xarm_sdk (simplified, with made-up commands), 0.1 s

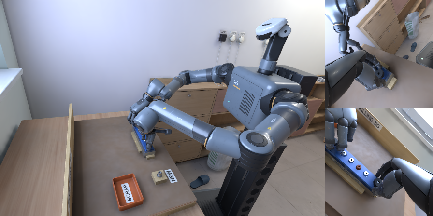R 597 -151 100, -1 1 -100, 95 32 -1, 32, tips 17 22 124, 26 71 125, 6 71 124, -13 40 67. L 565 36 98, -1 0 -100, 25 97 0, 32, tips 16 -23 124, 26 -71 124, 6 -71 124, -13 -40 67. Base. Camera 711 678 637, -25 -85 -46, -97 22 12
right.set_servo_cartesian([597.0, -150.7, 100.5, -179.7, -0.8, 108.9])
right.set_gripper_position(286)
right.move_thumb(16.7, 22.3, 123.6)
right.move_index(25.7, 70.8, 124.8)
right.move_middle(5.6, 71.5, 124.4)
right.move_ring(-13.1, 40.3, 66.6)
left.set_servo_cartesian([564.5, 36.4, 98.2, 179.9, -0.3, 165.4])
left.set_gripper_position(283)
left.move_thumb(16.4, -22.5, 123.6)
left.move_index(25.7, -70.8, 124.5)
left.move_middle(5.6, -71.3, 124.4)
left.move_ring(-13.1, -40.4, 66.7)
base.move(0.0, 0.0, 0.0)

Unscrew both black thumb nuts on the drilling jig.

right.set_servo_cartesian([598.5, -151.6, 100.1, -180.2, -0.4, 80.9])
right.set_gripper_position(266)
right.move_thumb(16.7, 24.4, 123.6)
right.move_index(25.7, 68.8, 124.8)
right.move_middle(5.6, 69.4, 124.4)
right.move_ring(-13.2, 40.6, 66.4)
left.set_servo_cartesian([566.0, 35.6, 98.0, 179.9, -0.3, 137.4])
left.set_gripper_position(264)
left.move_thumb(16.4, -24.5, 123.6)
left.move_index(25.7, -68.8, 124.5)
left.move_middle(5.6, -69.3, 124.4)
left.move_ring(-13.3, -40.3, 66.1)
